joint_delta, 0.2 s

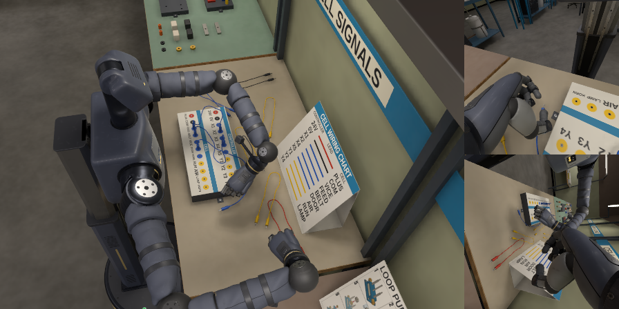R joints 67 83 -57 89 -44 89 57, 458 -401 291, 47 31 -83, -51 86 3, 13, tips 17 27 106, 17 66 108, 6 44 74, -10 40 66, -21 39 60. L joints 84 7 -105 81 -48 78 119, 347 -43 116, -33 31 -89, 69 72 0, 14, tips 18 -27 106, 17 -67 108, 7 -44 74, -10 -41 66, -21 -39 59. Torso joints 753. Base. Camera 185 -860 1385, 13 60 -79, 98 -21 1

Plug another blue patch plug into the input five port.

R500500500500500500500501t500500500i500500500m499500500r500500500l500500500 L495499497497497494500500t500500500i500500500m500501499r500500500l500500500 B500500500
